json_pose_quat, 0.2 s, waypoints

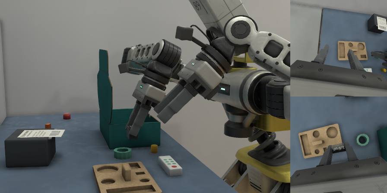R 425 110 107, 43 -4 -90, -8 -100 0, 37. L 428 326 193, 68 -18 -71, -25 -97 0, 57. Base. Camera 674 945 329, -32 -94 -16, -95 32 0
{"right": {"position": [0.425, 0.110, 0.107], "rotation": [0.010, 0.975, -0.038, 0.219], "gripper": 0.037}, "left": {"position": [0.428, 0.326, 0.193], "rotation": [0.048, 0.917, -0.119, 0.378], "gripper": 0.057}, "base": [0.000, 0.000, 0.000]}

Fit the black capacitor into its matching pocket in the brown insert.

{"right": {"position": [0.396, 0.130, 0.053], "rotation": [0.006, 0.978, -0.034, 0.207], "gripper": 0.000}, "left": {"position": [0.428, 0.326, 0.192], "rotation": [0.047, 0.919, -0.117, 0.374]}}
